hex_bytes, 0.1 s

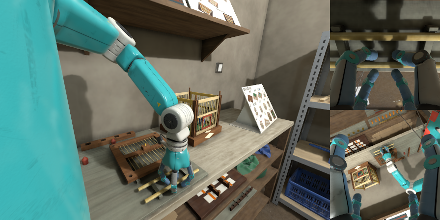R 355 -78 -92, -48 77 42, -71 -62 33, 126, tips 0 -73 123, 72 0 123, 0 72 123, -72 0 123. L 32 329 328, -1 100 0, 18 0 98, 34, tips 0 24 123, 24 0 123, 0 -24 123, -24 0 123. Base. Head 55 16. Camera 356, 0 28 96, 100 0 0

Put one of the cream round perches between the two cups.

800800800800800800000800800800800800800800800800800800800800800800800800800CD28007F38007F380080080080D80080D800800800800800800800
